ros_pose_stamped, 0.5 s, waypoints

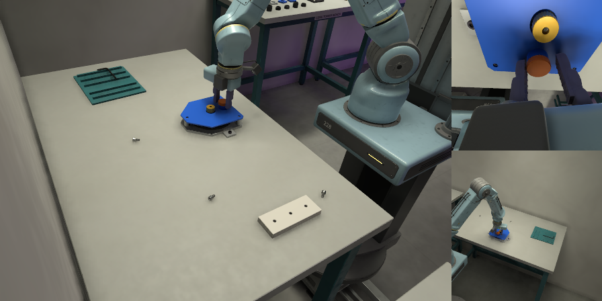R 465 -185 54, 0 0 -100, 28 -96 0, 35. Base. Camera 924 502 543, -44 -65 -62, -85 52 6
pose: {position: {x: 0.4653, y: -0.1852, z: 0.0538}, orientation: {x: -0.990, y: -0.140, z: -0.003, w: 0.001}}
gripper: {position: 0.0352}
base: {forward: 0.0000, left: 0.0000, turn_left: 0.000}

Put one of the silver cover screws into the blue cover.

pose: {position: {x: 0.4664, y: -0.1834, z: 0.0678}, orientation: {x: -0.990, y: -0.140, z: -0.003, w: -0.002}}
base: {forward: 0.0000, left: -0.0003, turn_left: 0.000}
